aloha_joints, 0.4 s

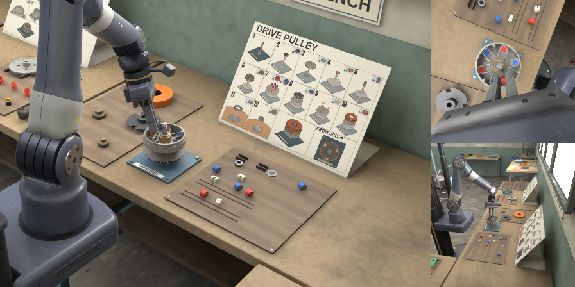R joints -15 21 108 -24 58 80, 398 12 104, 2 -34 -94, -78 -59 19, 13. Torso joints 447. Base. Camera -681 -969 1000, 68 49 -54, 61 -79 5
[-0.268, 0.361, 1.885, -0.411, 1.006, 1.402, 0.12, 0.447, 0.000, 0.000, 0.000]

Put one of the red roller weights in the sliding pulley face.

[-0.186, 0.223, 2.052, -0.384, 0.708, 1.028, 0.07, 0.447, 0.000, 0.000, 0.000]
